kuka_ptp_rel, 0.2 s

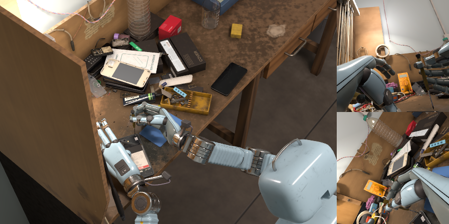R joints 77 22 -23 110 -13 -83 145, 781 -1 862, 70 72 5, 70 -66 -29, 4, tips 17 76 127, 24 94 124, 7 100 128, -11 108 123, -28 111 106. L joints 63 51 -22 109 0 -35 81, 791 80 822, 59 -55 -59, -73 -6 -68, 108, tips 15 -30 126, 25 -155 128, 6 -155 127, -9 -63 72, -21 -61 62. Torso joints 70. Camera 79 683 2145, 39 -47 -79, -77 -64 0

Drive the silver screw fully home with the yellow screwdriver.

R: PTP_REL {A1 -2.89, A2 5.80, A3 5.03, A4 1.05, A5 16.49, A6 10.87, A7 -7.36}
R: GRIP(0.0)
L: PTP_REL {A1 -0.06, A2 0.03, A3 0.05, A4 -0.01, A5 0.01, A6 0.06, A7 0.03}
